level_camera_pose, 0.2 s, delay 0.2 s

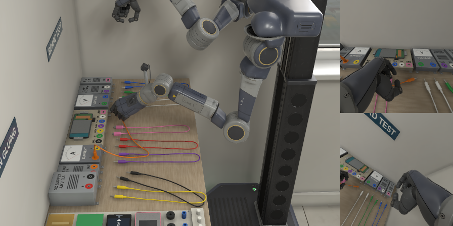R -162 659 1631, 0 100 0, -100 0 -3, 6, tips 17 32 106, 18 62 108, 6 43 74, -10 40 66, -21 39 60. L -173 942 1439, -21 82 53, 92 -1 38, 6, tips 18 -32 106, 18 -63 108, 6 -43 74, -10 -40 66, -21 -39 60. Base. Camera 999, 0 55 84, 100 -1 0
R460665658500600500400500497006t500500500i500500500m500500500r500500500l500500500 L457736610479582553592499538006t500500500i500500500m500500500r500500500l500500500 B500500500

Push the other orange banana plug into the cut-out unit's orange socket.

Ri499500500m500500501r500501500l501500500 L453742618483587545593498537006t499500500r500500499l500501499
